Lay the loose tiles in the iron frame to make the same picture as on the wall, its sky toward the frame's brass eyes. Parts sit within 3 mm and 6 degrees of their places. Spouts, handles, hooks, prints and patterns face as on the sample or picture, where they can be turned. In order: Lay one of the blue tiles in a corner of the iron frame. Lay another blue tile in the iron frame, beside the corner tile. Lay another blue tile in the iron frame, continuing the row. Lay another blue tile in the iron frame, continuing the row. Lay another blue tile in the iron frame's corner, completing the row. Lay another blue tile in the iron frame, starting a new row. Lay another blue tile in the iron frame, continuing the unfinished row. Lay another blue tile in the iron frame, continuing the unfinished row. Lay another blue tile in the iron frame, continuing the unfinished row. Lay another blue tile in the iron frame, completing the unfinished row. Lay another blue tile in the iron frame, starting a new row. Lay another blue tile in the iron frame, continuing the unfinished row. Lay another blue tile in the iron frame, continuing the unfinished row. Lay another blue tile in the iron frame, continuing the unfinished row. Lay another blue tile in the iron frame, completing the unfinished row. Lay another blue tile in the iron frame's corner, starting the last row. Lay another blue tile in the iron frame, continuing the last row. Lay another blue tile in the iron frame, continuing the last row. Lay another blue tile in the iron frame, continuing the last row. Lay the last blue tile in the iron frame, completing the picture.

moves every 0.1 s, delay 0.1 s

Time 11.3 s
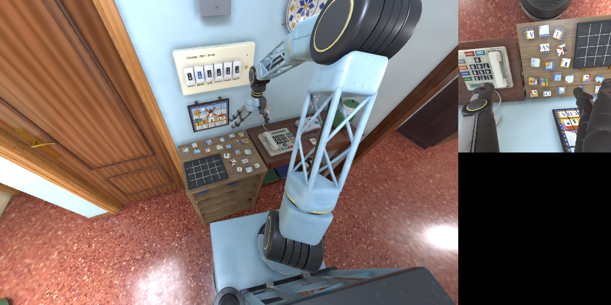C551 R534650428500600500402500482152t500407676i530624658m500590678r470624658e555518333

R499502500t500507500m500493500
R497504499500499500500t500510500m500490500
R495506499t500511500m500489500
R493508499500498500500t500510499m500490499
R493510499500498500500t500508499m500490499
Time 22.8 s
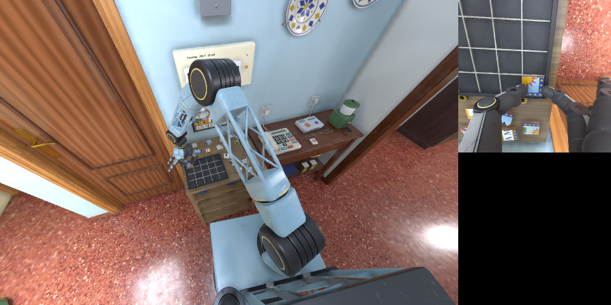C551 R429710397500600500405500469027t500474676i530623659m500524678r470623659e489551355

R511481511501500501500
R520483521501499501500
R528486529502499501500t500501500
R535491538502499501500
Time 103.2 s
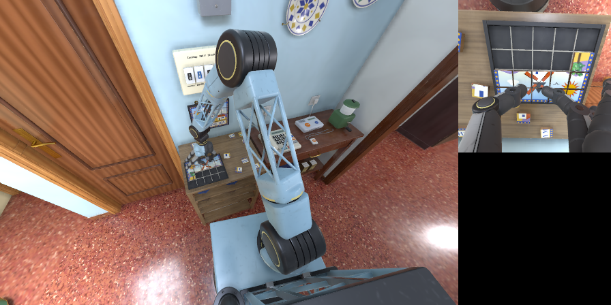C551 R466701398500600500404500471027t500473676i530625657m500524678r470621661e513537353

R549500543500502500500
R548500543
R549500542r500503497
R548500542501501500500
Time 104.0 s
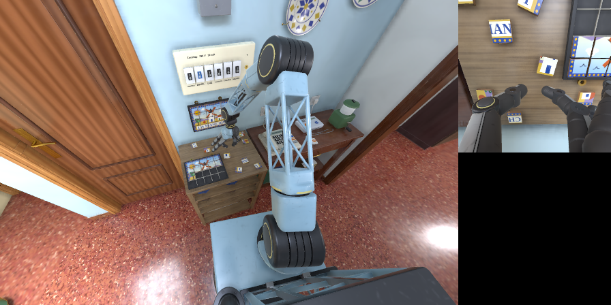C551 R508702434500600500403500475027t500473676i530625657m500524678r470618663e540545366

R548502541
R546504539501501500500r500507494
R538508533
R528510524501501500500
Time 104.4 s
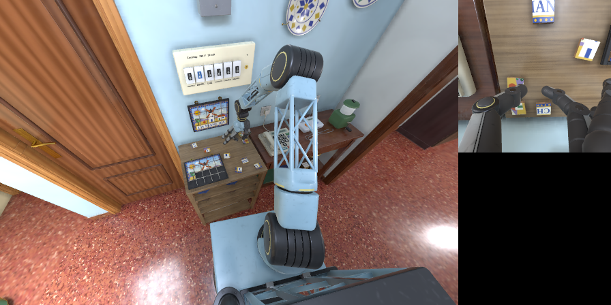C551 R524703448500600499403500476027t500473676i530625657m500524678r470624657e551553371

R516512515
R509512508
R503508503
hold
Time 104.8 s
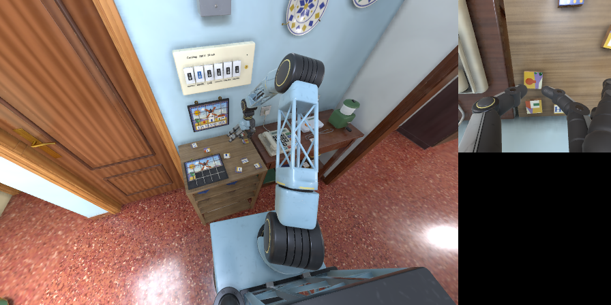C551 R530707453500600500403500477027t500473676i530625657m500524678r470625657e554558374

hold
hold
hold
R500504498
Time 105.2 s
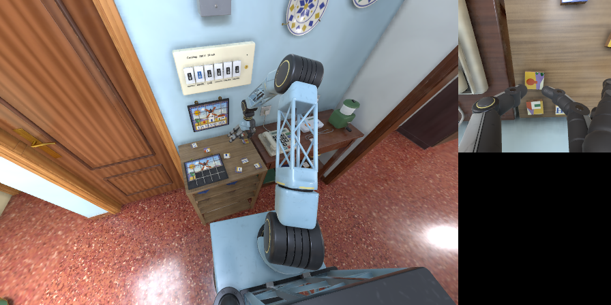C551 R531708454500600500403500477027t500473676i530625657m500524678r470625657e554558374

R501508496
R501512496
R500513498
R500512499
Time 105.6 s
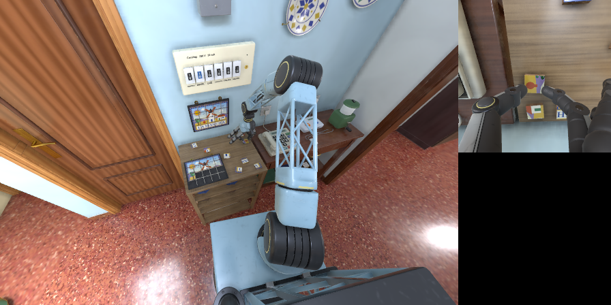C551 R531712452500600500403500477027t500473676i530625657m500524678r470625657e553559375

R500509499t500501500m500499500
R500505500t500505500m500496500
hold
Rm500501500
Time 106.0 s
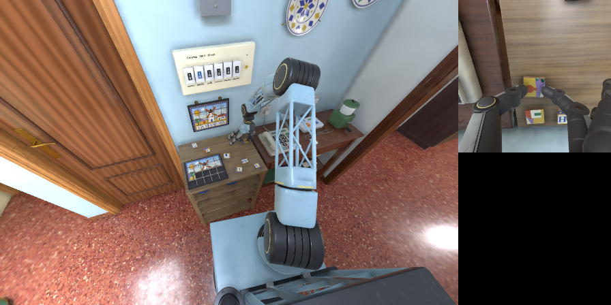C551 R531714452500600500403500477024t500475676i530625657m500523678r470625657e553561376

Rt500505500
Rt500505500
Rt500505500
R499503499t500501499i500499501m500497499
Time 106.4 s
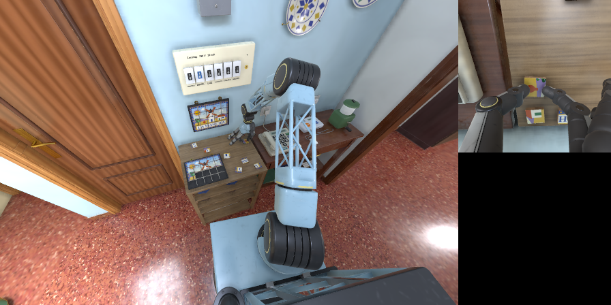C551 R531714453500600500403500477022t500480676i530625657m500525678r470625657e553561376

Rt500503499i500496504m500492498r500497502
Rt500506497i500493506m500487496r500493506
Ri500493506r500492507
R500502499i500492506r500492506
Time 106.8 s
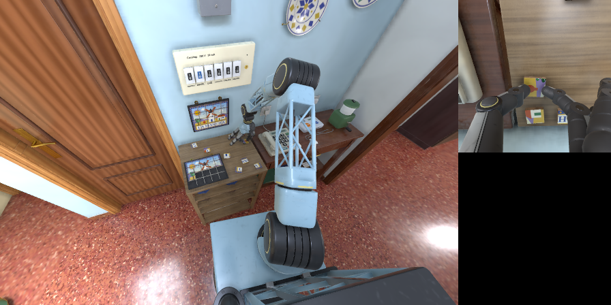C551 R531714452500600500403500477022t500479675i530619662m500524678r470620662e553561376

R500501499i500492506r500492506
Ri500492506r500492506
R500499500i500492505r500492505
R500496500i500492505r500492505
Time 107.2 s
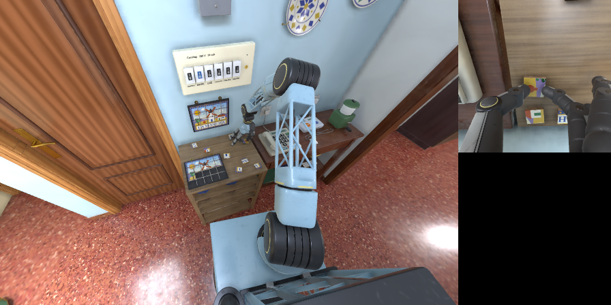C551 R531714452500600500403500477022t500479675i530609669m500524678r470608670e553561376

R499491499i500492505r500495503
R495483495500503500500i500492505r500494503
R489476490500506500500
R478476481500511500500
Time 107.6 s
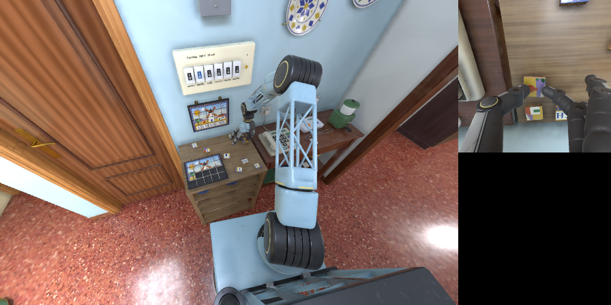C551 R529708450500600500402500480022t500479675i530601674m500524678r470602673e552556373

R470480472500515500500i500499500r500495502
R461487463499520500500r500495502
R455491459499523500500
R452496456499525500500i500498501r500496502
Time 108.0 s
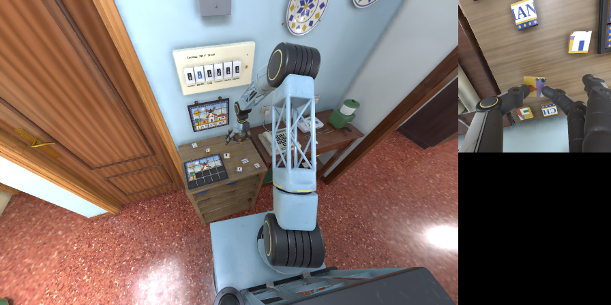C551 R514702437500600500400500506022t500479675i530600674m500524678r470597675e540545366

R452498456500525500500i500496501e452481480
R453500456499525500500
R452500456499524500500
R453500457499524500500i500499501
